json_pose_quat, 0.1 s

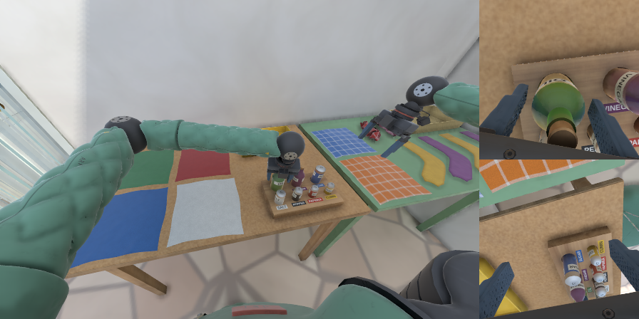R 522 -638 213, 2 29 -96, -100 5 0, 110. L 534 -272 89, 20 -7 -98, -35 -94 0, 70. Base. Head -12 42. Camera 141 -26 594, 72 -15 -68, -21 -98 0
{"right": {"position": [0.522, -0.638, 0.213], "rotation": [0.108, -0.680, 0.718, 0.101], "gripper": 0.110}, "left": {"position": [0.534, -0.272, 0.089], "rotation": [0.019, 0.979, -0.175, 0.104], "gripper": 0.070}, "base": [0.000, 0.000, 0.000], "head": [-0.210, 0.734]}

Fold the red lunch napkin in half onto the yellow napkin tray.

{"right": {"position": [0.522, -0.638, 0.216]}, "left": {"position": [0.534, -0.272, 0.093], "rotation": [0.020, 0.979, -0.175, 0.105]}}
